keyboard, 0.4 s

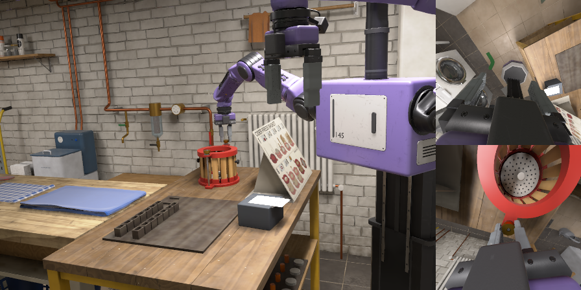R 19 322 1822, 0 100 0, -99 0 -15, 27. L 132 58 721, 0 100 0, -49 0 87, 94. Base. Camera 494, -1 19 98, 100 6 0

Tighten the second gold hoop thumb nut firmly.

R> d1 e27 x27
